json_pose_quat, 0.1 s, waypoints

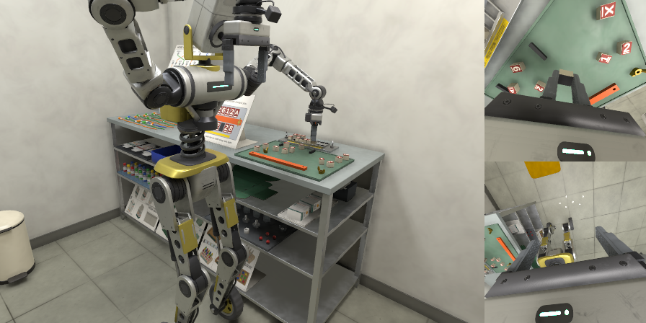R 364 -173 1267, 0 0 -100, 0 -100 0, 110. L 200 535 955, 0 -1 -100, 55 -83 0, 25. Base. Camera 839 -754 1326, -60 73 -34, 76 64 2
{"right": {"position": [0.364, -0.173, 1.267], "rotation": [0.001, -1.000, 0.000, 0.000], "gripper": 0.110}, "left": {"position": [0.200, 0.535, 0.955], "rotation": [0.003, 0.958, 0.287, 0.000], "gripper": 0.025}, "base": [0.000, 0.000, 0.000]}

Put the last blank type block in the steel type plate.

{"right": {"position": [0.365, -0.172, 1.267]}, "left": {"position": [0.108, 0.675, 0.955], "rotation": [-0.002, 0.995, 0.104, 0.002], "gripper": 0.015}}
